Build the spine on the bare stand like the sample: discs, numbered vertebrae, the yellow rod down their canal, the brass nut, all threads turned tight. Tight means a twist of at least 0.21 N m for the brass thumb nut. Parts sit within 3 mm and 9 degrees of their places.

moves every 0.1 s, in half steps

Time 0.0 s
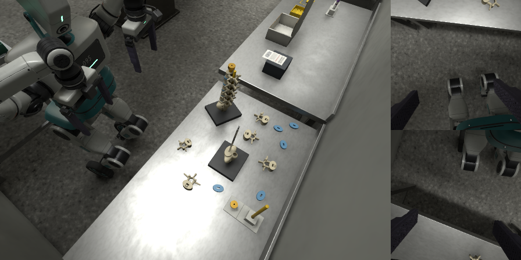C559 R422651350500600500534500594128e364595302 L457642415500600500466500406128e449589488

hold
R492500485499500497500
R480500462498500492500
R467498439495500488500
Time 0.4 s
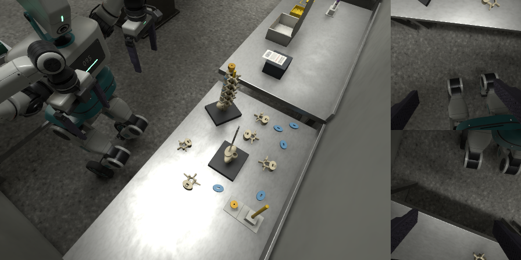C559 R418651344504600499534500594128e360598300 L457642415500600500466500406128e449589488

R457496420494500485500
R450496407493500483500
R447498401493500483500
R458498418494500485500
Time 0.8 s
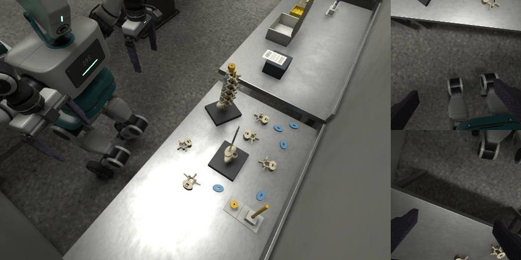C559 R408650324518598495534499594128e342615291 L456642415500600500466500406128e449589488

R475500450495500493500
R486500472495500497500
R489500478496502498500
R487500477497500496500
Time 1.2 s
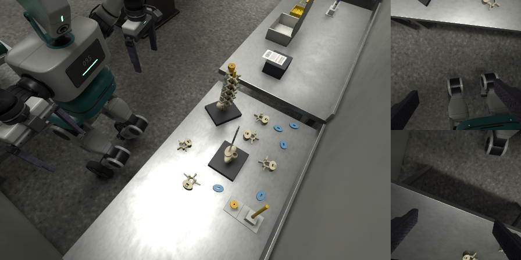C559 R404650317521597493534500594128e337625289 L457642415500600500466500406128e449589488

R487500477497500496500
R487498477497500496500
R487498477497500496500
R487500477498500495500e479516505
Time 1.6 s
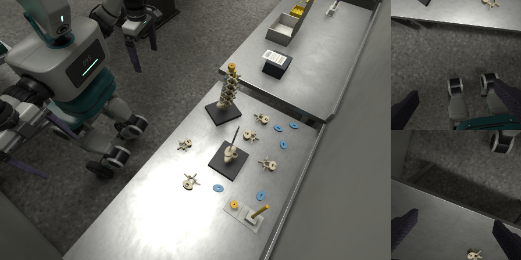C559 R401650312525597491534500594128e334631288 L457642415500600500466500406128e449589488

R491502479e472512505
R492502482497500496500e477510505
R492504485497502496500e482512504
R492504486e487512502
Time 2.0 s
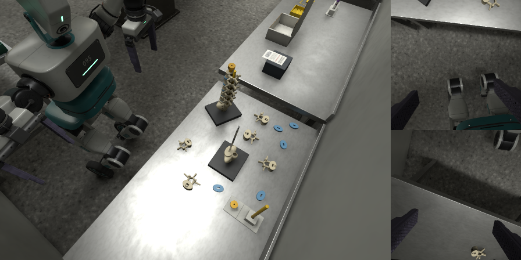C559 R399651308528596490534500594128e329634289 L457642415500600500466500406128e449589488

R492504486499500497500e486510504
R493504487e482510504
R493504487499500497500e481508506
R492504485497500496500
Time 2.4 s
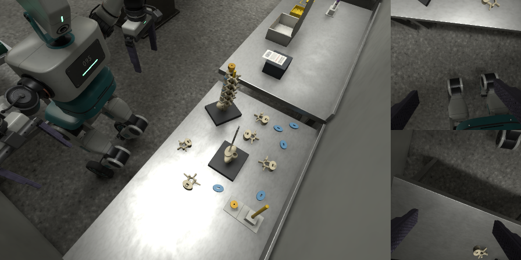C559 R398652306529595490534500594128e326636290 L457642415500600500466500406128e449589488

R492504485e475504509
R492504486e474498511
R493506487499500497500e468494517
R492506486
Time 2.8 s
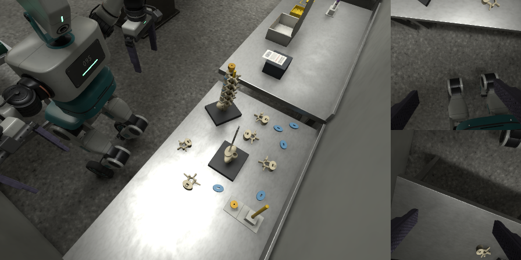C559 R396653302531594489534500594128e320636293 L457642415500600500466500406128e449589488

R492504486499500497500
R493504487499500497500
R492522485497500494500
R492552482495500488500
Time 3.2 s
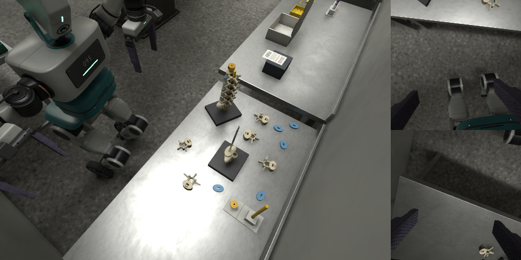C559 R395655299534593488534500594128e311635299 L457642415500600500466500406128e449589488

R494564485496500486500
R498556495497500489500
R502536501
R502514501499500497500
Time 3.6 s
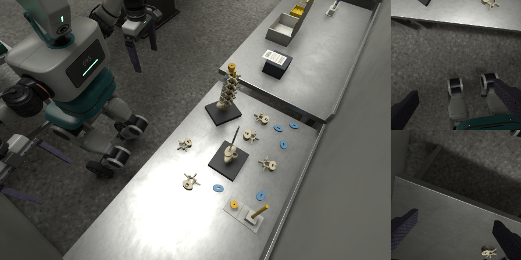C559 R394667298541590486533500594128e298637310 L457642415500600500466500406128e449589488

R500502500
hold
hold
R500496500 L500496500
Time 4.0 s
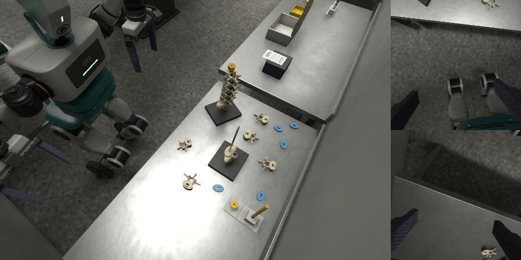C559 R394667298541590486533500594128e298637310 L457642415500600500466500406128e449589488

R500484500e502484496 L500486500e500484500
R500472500e501468498 L500472500e500468500
R500460500e501458498 L500460500e500460500
R500450500e505458496 L500450500e498458499
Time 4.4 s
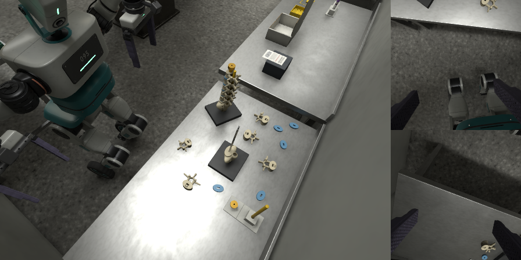C559 R394661298541590486533500594128e298631310 L457636415500600500466500406128e449583488

R500450500e505458496 L500450500e498458499
R500458500e501460498 L500458500e500460500
R500462500e500460500 L500462500e500460500
R500462500e500460500 L500462500e500460500
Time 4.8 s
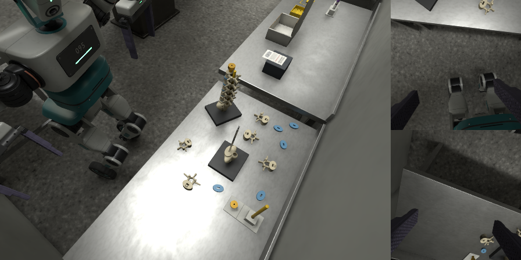C559 R394650298541590486533500594128e299622309 L457625415500600500466500406128e448574488

R500460500e500458500 L500458500e500460500
R500460500e500458500 L500460500e500460500
R500462500e500460500 L500462500e500460500
R500462500e500460500 L500462500e500460500
